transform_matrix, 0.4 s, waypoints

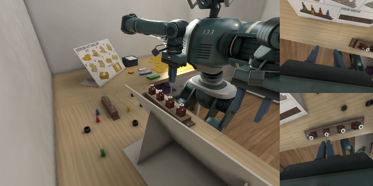R 295 45 179, 1 0 -100, 0 -100 0, 5. L 292 362 194, 1 0 -100, 0 -100 0, 47. Base. Camera 708 501 454, -41 -77 -49, -87 49 -4
right matrix: 1.000 -0.003 0.007 0.295 -0.003 -1.000 0.005 0.045 0.007 -0.005 -1.000 0.179; gripper: 0.005
left matrix: 1.000 0.004 0.008 0.292 0.004 -1.000 0.002 0.362 0.008 -0.002 -1.000 0.194; gripper: 0.047
base: 0.000 0.000 0.000

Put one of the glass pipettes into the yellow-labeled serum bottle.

right matrix: 1.000 -0.002 0.006 0.297 -0.003 -1.000 0.005 0.043 0.006 -0.005 -1.000 0.150; gripper: 0.000
left matrix: 1.000 0.004 0.008 0.292 0.004 -1.000 0.002 0.362 0.008 -0.002 -1.000 0.193
